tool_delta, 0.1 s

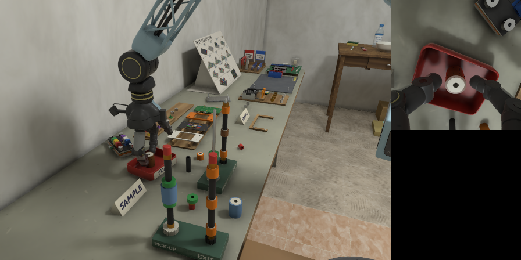R -145 452 772, 1 100 5, 22 -5 97, 42, tips 0 -34 176, 30 121 160, 0 32 179, -30 124 157. Camera 499, 0 43 90, 100 0 0

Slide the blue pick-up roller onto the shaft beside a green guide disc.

R500501483500500500499t500500500i500504496m500500500r500500500
